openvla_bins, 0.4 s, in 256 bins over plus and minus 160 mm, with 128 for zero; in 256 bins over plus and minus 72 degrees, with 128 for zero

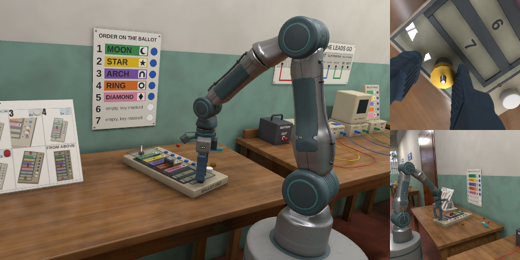R 23 152 1214, -8 93 35, 11 -34 93, 39. Base. Camera 551, 10 -95 -28

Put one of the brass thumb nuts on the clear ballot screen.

128 127 129 128 125 127 110 128 128 128
